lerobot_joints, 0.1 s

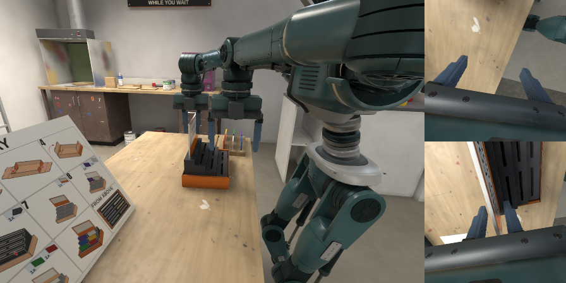R joints 94 9 -97 81 -85 84 -17, 473 20 179, 0 1 -100, -100 2 0, 30. L joints 105 60 -102 130 -83 86 -22, 341 217 206, -1 0 -100, -100 2 1, 94. Torso joints 456. Base. Camera 372 702 399, 4 -93 -36, -100 -5 2
{"right_j1.pos": 94.5, "right_j2.pos": 9.1, "right_j3.pos": -96.8, "right_j4.pos": 81.2, "right_j5.pos": -84.7, "right_j6.pos": 84.3, "right_j7.pos": -17.4, "right_grip.pos": 27, "left_j1.pos": 105.2, "left_j2.pos": 60.3, "left_j3.pos": -102.2, "left_j4.pos": 130.0, "left_j5.pos": -83.1, "left_j6.pos": 86.4, "left_j7.pos": -22.3, "left_grip.pos": 86, "t1.pos": 456.5, "forward.pos": 0.0, "left.pos": 0.0, "turn_left.pos": 0.0}

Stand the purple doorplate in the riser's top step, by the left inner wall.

{"right_j1.pos": 96.0, "right_j2.pos": 9.2, "right_j3.pos": -95.7, "right_j4.pos": 81.1, "right_j5.pos": -83.4, "right_j6.pos": 85.9, "right_j7.pos": -17.5, "right_grip.pos": 27, "left_j1.pos": 105.2, "left_j2.pos": 60.3, "left_j3.pos": -102.2, "left_j4.pos": 130.1, "left_j5.pos": -83.2, "left_j6.pos": 86.4, "left_j7.pos": -22.3, "left_grip.pos": 86, "t1.pos": 456.6, "forward.pos": 0.0, "left.pos": 0.0, "turn_left.pos": 0.0}
